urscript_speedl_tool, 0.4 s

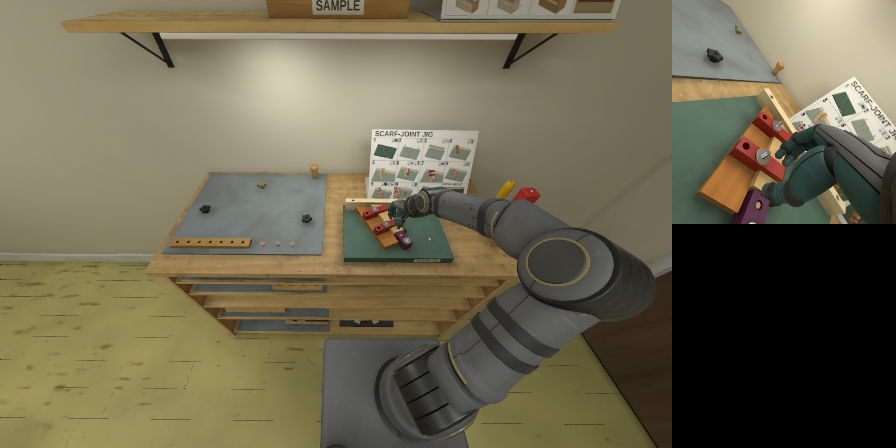R 201 559 505, 2 100 1, -25 -1 97, 32, tips 13 17 105, 20 61 105, 5 61 105. Base. Head 0 49. Camera 1544, 0 75 66, 100 0 0

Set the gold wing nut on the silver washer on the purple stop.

speedl(in_tool([0.126, 0.176, 0.000, 0.01, 0.02, 0.00]), a=5)
rq_move(153)
set_thumb([0.000, 0.000, 0.000])
set_index([0.000, 0.000, 0.000])
set_middle([0.000, 0.000, 0.000])
set_base([0.000, 0.000, 0.000])
set_head([0.00, 0.00])
